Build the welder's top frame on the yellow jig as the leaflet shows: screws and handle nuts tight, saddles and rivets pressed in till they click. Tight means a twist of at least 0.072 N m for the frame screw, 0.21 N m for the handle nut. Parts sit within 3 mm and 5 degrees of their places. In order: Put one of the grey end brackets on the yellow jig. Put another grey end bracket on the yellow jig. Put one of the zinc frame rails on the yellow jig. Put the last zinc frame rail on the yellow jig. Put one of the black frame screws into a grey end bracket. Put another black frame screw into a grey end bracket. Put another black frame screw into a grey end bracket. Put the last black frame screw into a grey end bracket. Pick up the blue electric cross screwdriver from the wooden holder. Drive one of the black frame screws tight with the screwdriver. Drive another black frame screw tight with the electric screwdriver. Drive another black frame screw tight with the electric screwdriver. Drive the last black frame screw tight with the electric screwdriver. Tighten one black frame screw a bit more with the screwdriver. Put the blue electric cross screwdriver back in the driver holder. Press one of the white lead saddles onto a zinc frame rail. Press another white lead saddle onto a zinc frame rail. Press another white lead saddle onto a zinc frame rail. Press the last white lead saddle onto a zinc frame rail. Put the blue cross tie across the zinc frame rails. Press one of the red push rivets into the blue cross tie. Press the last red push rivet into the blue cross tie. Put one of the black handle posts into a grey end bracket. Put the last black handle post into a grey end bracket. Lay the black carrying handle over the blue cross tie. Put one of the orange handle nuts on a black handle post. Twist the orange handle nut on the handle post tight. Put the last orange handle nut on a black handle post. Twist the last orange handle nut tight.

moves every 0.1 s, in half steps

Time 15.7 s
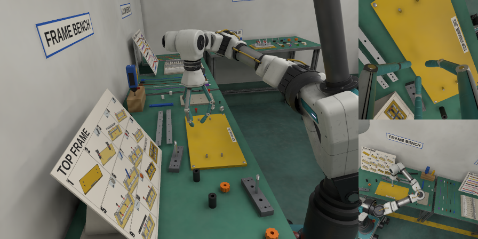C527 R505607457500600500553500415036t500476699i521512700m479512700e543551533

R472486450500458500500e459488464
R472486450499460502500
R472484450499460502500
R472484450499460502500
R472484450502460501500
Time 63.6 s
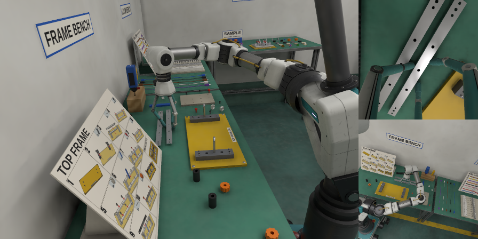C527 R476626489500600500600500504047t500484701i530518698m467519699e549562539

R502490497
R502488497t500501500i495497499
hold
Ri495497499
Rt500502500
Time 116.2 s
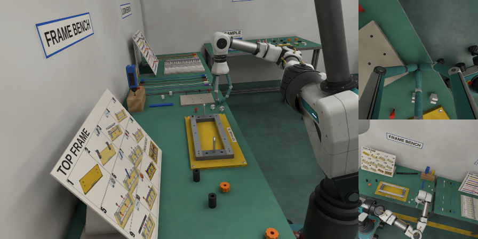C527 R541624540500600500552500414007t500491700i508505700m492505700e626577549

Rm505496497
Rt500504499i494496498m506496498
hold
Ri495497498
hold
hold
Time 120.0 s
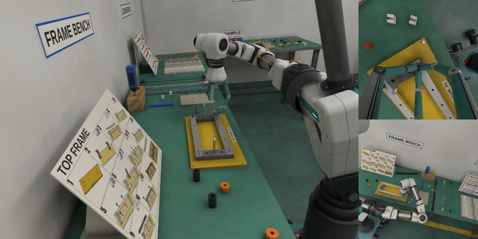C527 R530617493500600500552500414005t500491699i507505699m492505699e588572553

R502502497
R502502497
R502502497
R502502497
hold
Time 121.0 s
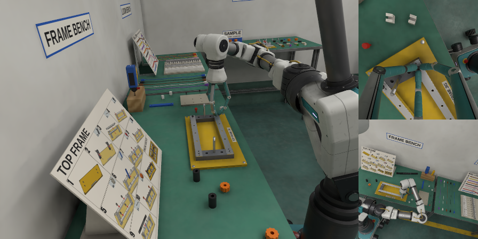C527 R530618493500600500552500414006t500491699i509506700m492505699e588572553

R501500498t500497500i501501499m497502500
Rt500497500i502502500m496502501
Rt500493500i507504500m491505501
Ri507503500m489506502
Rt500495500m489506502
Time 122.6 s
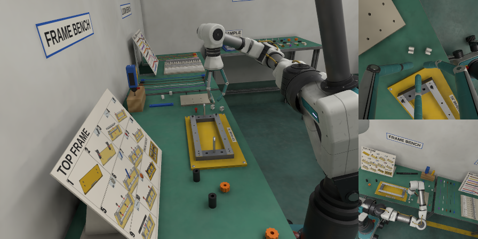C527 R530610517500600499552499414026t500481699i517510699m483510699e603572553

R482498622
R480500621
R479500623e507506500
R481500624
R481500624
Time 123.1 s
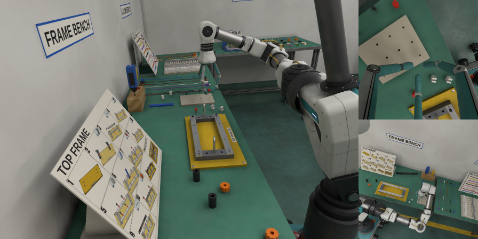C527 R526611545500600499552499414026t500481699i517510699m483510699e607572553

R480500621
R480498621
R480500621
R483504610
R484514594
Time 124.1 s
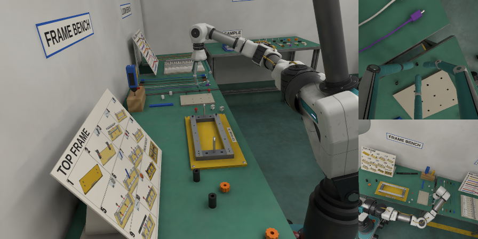C527 R519618585500600500552500414026t500481699i517510699m483510699e598573553

hold
hold
R501504498
R500510500
R500514500
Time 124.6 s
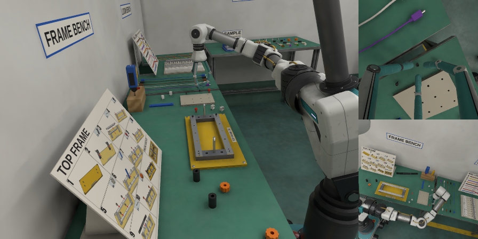C527 R519619585500600500552500414026t500481699i517510699m483510699e599573553

R500514500
R500516500
R501516498
R501516498
R501514498
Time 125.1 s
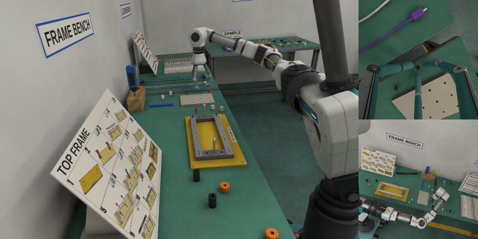C527 R519623585500600500552500414026t500481699i517510699m483510699e600573553

R501510498
hold
R501498498
hold
hold
Rt500504500i496498500m504498500
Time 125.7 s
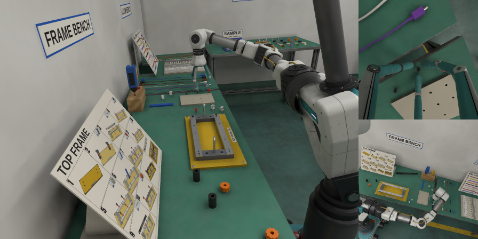C527 R519625585500600500552500414026t500481699i517510699m483510699e600573553

hold
Rt500504500i496498500m504498500
Rt500504500i496497500m504498500
Rt500504500i496497500m504498500
Rt500504500i496497500m504498500
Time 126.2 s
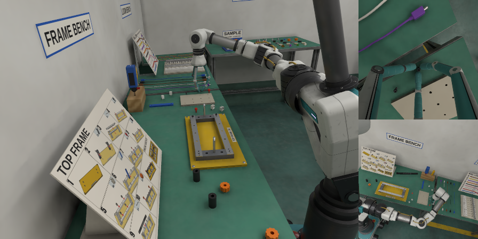C527 R519625585500600500552500414010t500488699i510505699m490506699e600573553

Rt500504500i496498500m504498500
Rt500504500i496498500m504498500
Rt500500501i499500500m500499500
Rt500503499i495497498m505497498
Ri494497497
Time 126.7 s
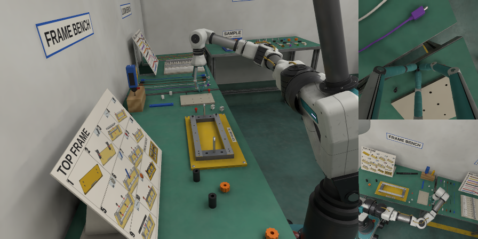C527 R519625585500600500552500414006t500491700i508504700m491505700e600573553

Rt500505498i494496498m507496498
hold
hold
R502488497i494497498
R501482498
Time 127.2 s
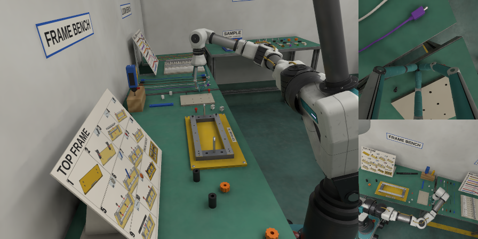C527 R519624585500600500552500414005t500491699i507504700m492505700e600573553

R501476498
R503472492
R508462469
R513450440
R518448420
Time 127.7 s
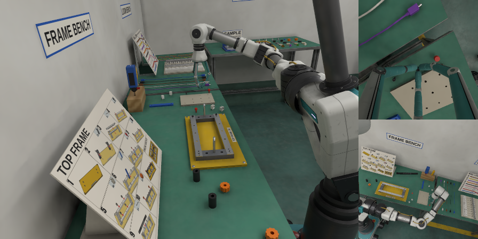C527 R520616579500600500552501414005t500491699i507504700m492505700e600573553

R522456407
R520470399
R522482393
R522488390
R523490389
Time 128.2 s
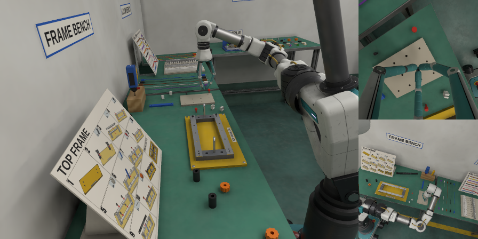C527 R524611557499600501552501414005t500491699i507504700m492505700e606572553

R522490390
R522490390
R522490390
R522490393
R522490393
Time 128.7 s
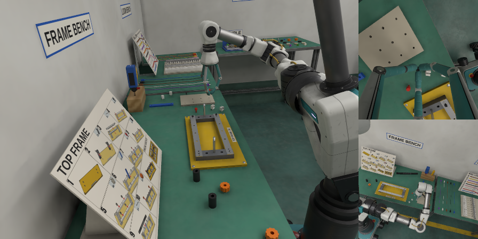C527 R528610533499600501552501414005t500491699i507504700m492505700e607571553

R522490393
R520492392
R522492390
R522490390
R522492390
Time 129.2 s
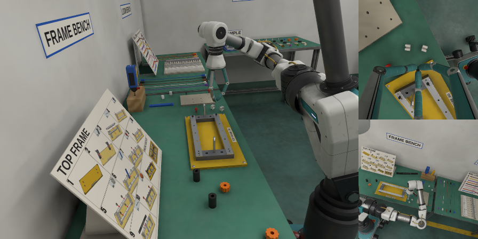C527 R532609511499600501552501414005t500491699i507504700m492505700e599572553

R516494391e434502500
R512498390
R507500390
R503502389e401498484
R501504388
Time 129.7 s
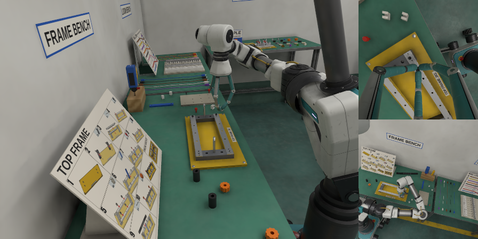C527 R533609485500600501552501414005t500491699i507504700m492505700e579573551

R501502388
R503502389e396480463
R502502391e401470457
R502502391i495498498m506495497e410456451
R503502389
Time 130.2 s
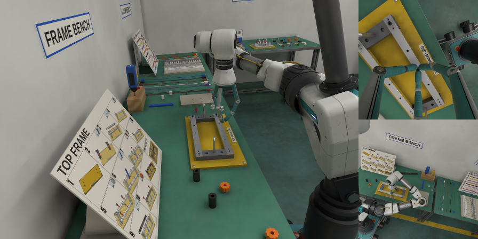C527 R533610460500600501552501414005t500491699i507504700m492505700e552567542

R503502389e405466433
R503504389e412460427
R500504390e421450424
R503502392
R502508404
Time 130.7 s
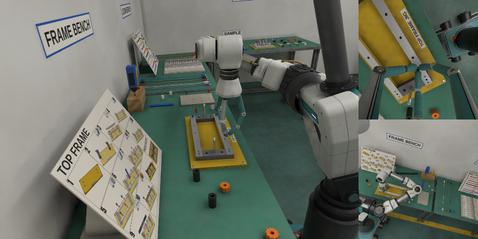C527 R533611436500600501552501414005t500491699i507504700m492504700e530555523

R500516421
R500526438
R502528452
R502522470
hold
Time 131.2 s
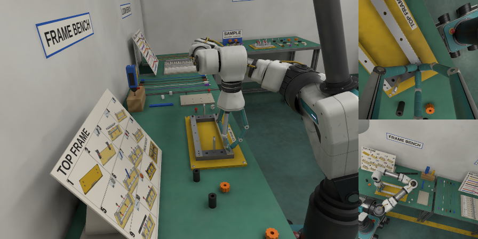C527 R532616425500600501552501414005t500491699i507504700m492504700e520554510

hold
hold
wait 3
R501500498
R501502498
R501504498
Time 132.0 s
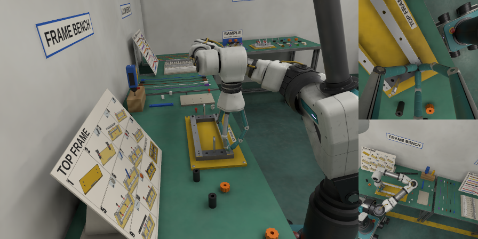C527 R532617425500600500552500414005t500491699i507504700m492504700e520555511

Ri495497498m507497497
hold
hold
hold
hold
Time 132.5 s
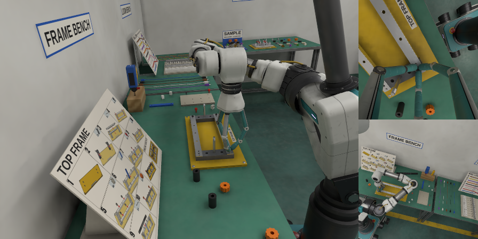C527 R532617425500600500552500414005t500491699i507503700m493505699e520555511

hold
Rm505495498
hold
hold
R502500497
R502502497
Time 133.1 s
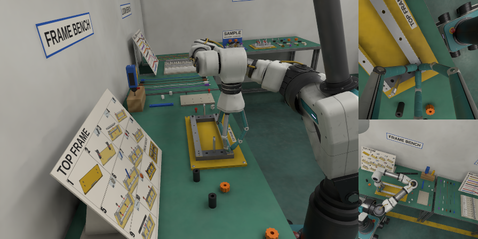C527 R532617425500600500552500414005t500491699i507503700m492505699e520555511

hold
R502502497
R502502497
R501502498
R503502500
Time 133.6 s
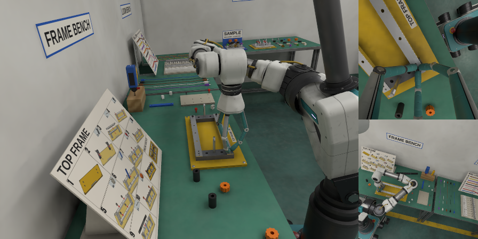C527 R532618425500600500552500414005t500491699i507503700m492504699e520556510

hold
hold
Rt500502499i497499499m503498499
Rt500501500i500500501m501500500
Rt500499500i501501500m499501500
Rt500498500i502501500m498501500
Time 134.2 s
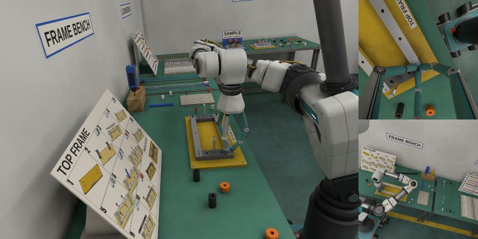C527 R532618425500600500552500414006t500490699i508504700m491505700e520556511

Rt500498500i503501500m498501500
Rt500497500i503502500m497502500
Rt500490500i510506500m492505500
Ri511507500m491506500
Rt500495500i506504500m491506500
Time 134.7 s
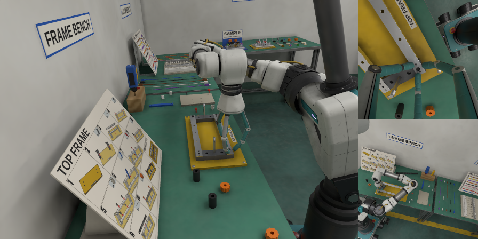C527 R532618425500600500552500414024t500481699i517509699m485508699e520556511

Ri500501500
Rm498501501
Rt500503499i496498499m505497499
Ri496497499m507496499
Rt500504499
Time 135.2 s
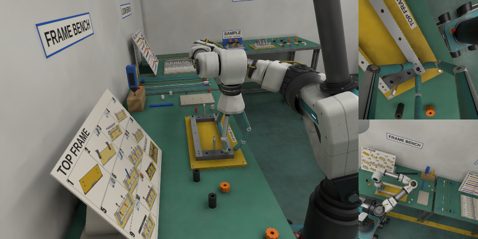C527 R532619425500600500552500414026t500482699i516509699m482510699e520556511

Rt500502500m505497499
Rt500498501i503502501m498501501
R501488498
R502468501t500497501
R498452523500496500500
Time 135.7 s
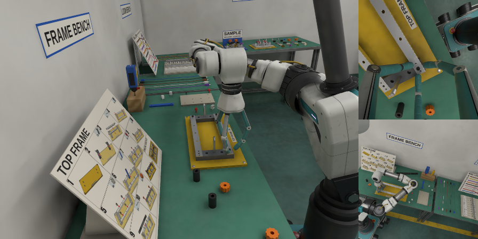C527 R532617425500600500552500414025t500481699i517510699m484509699e520555511

R492450563500490500500
R487454598500484500500e582514602
R485458617500482500500
R483462620500480500500
R480468618503478500500e609520595
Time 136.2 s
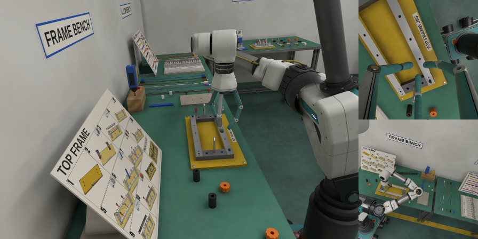C527 R529607445500600499561499421026t500481700i517510699m483510699e537557530

R474474619503474500500e613514583
R470476618503472500500
R469478620502472501500
R467482622502472501500
R467482622502470501500
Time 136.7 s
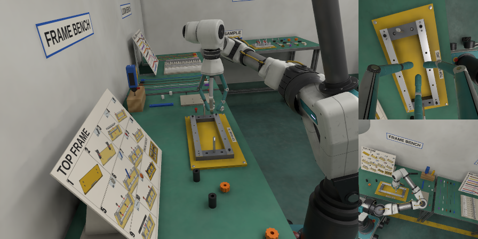C527 R523602473500600499576499435026t500481700i517510699m483510699e560562545

R467482622502470501500e582524534
R467488622503472500500
R472494622503472500500
R472504622502472501500e569514520
R474510624503472502500
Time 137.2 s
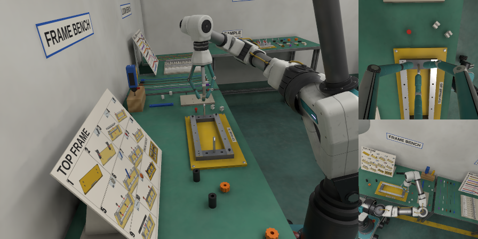C527 R516601501501600499588498453026t500481700i517510699m483510699e577567551

R475514625503474502500
R475516625503474502500
R475516625502474501500
R476516623502474501500
R475514622502474501500
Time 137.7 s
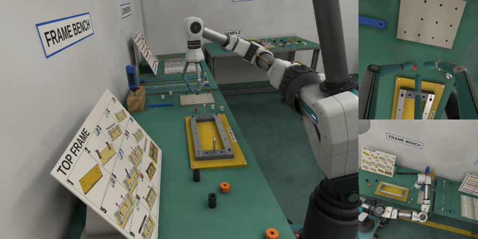C527 R510604530501600499596499472026t500481700i517510699m483510699e586570552

R475514622502474501500
R475514622503474502500
R475514622503474502500e496496499
R473514621503474502500
R472514622502474501500
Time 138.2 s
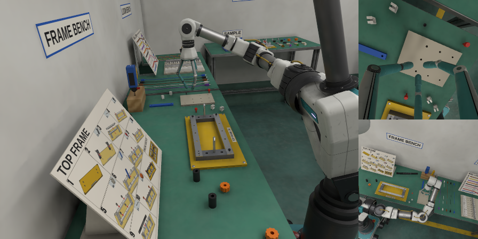C527 R504608558501600499600499492026t500481700i517510699m483510699e586570552

R474522609502478501500
R479530585
R486536561504494501500
R488540548
R492536536
